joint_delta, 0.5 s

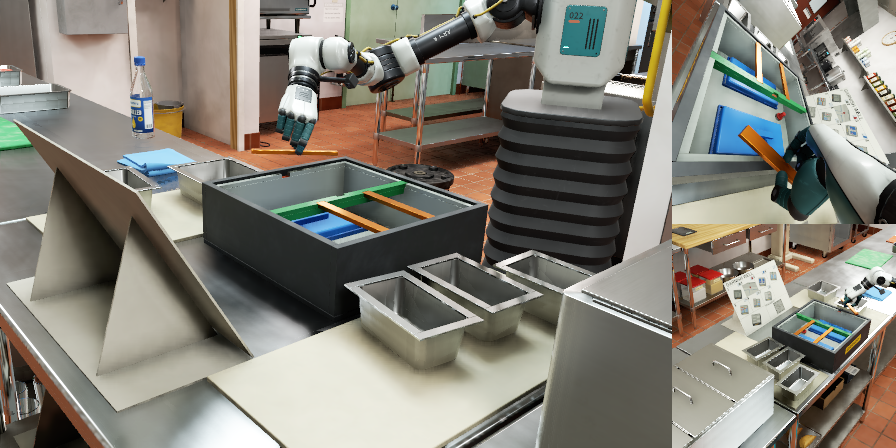R joints 14 57 91 65 -63 -31, 505 -518 1042, 17 -18 -97, 89 46 8, 6, tips 18 32 107, 18 60 108, 7 45 63, -10 43 56, -22 42 51. Torso joints 447. Base. Camera 1735 -13 1395, -89 -30 -35, -33 94 4

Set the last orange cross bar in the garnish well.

R553342535165448765494t500506497i501491495m500500500r500500499l500500500 B500500500
